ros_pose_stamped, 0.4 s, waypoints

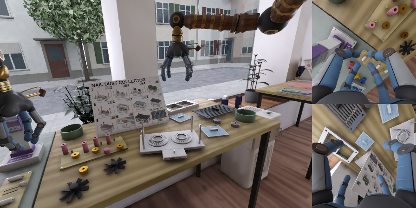R 682 -310 260, 0 0 -100, 5 100 0, 158, tips 0 -91 179, 86 0 179, 0 86 179, -86 0 179. L 631 402 123, 2 -5 -100, -20 -98 4, 39, tips 0 29 178, 29 0 178, 0 -30 178, -29 0 178. Base. Camera 8 219 378, 83 -47 -31, -50 -86 -6
right_pose: {position: {x: 0.6820, y: -0.3105, z: 0.2599}, orientation: {x: 0.025, y: 1.000, z: 0.002, w: 0.001}}
right_gripper: {position: 0.1579}
right_thumb: {thumb_x: 0.0000, thumb_y: -0.0913, thumb_z: 0.1793}
right_index: {index_x: 0.0861, index_y: 0.0000, index_z: 0.1792}
right_middle: {middle_x: 0.0000, middle_y: 0.0861, middle_z: 0.1792}
right_ring: {ring_x: -0.0861, ring_y: 0.0000, ring_z: 0.1792}
left_pose: {position: {x: 0.6309, y: 0.4022, z: 0.1232}, orientation: {x: 0.995, y: -0.098, z: 0.013, w: 0.023}}
left_gripper: {position: 0.0390}
left_thumb: {thumb_x: 0.0000, thumb_y: 0.0291, thumb_z: 0.1781}
left_index: {index_x: 0.0294, index_y: -0.0001, index_z: 0.1775}
left_middle: {middle_x: 0.0000, middle_y: -0.0295, middle_z: 0.1778}
left_ring: {ring_x: -0.0295, ring_y: 0.0000, ring_z: 0.1778}
base: {forward: 0.0000, left: 0.0000, turn_left: 0.000}

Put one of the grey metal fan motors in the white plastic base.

right_pose: {position: {x: 0.6296, y: -0.3647, z: 0.2164}, orientation: {x: 0.049, y: 0.999, z: 0.002, w: -0.001}}
right_gripper: {position: 0.1289}
right_thumb: {thumb_x: 0.0000, thumb_y: -0.0777, thumb_z: 0.1793}
right_index: {index_x: 0.0684, index_y: 0.0000, index_z: 0.1792}
right_middle: {middle_x: 0.0000, middle_y: 0.0685, middle_z: 0.1792}
right_ring: {ring_x: -0.0685, ring_y: 0.0000, ring_z: 0.1792}
left_pose: {position: {x: 0.5819, y: 0.3279, z: 0.1283}, orientation: {x: 0.964, y: -0.264, z: 0.001, w: 0.017}}
left_gripper: {position: 0.0354}
left_thumb: {thumb_x: 0.0000, thumb_y: 0.0271, thumb_z: 0.1777}
left_index: {index_x: 0.0276, index_y: 0.0001, index_z: 0.1779}
left_middle: {middle_x: 0.0000, middle_y: -0.0274, middle_z: 0.1781}
left_ring: {ring_x: -0.0273, ring_y: 0.0000, ring_z: 0.1781}
base: {forward: 0.0001, left: 0.0005, turn_left: 0.002}
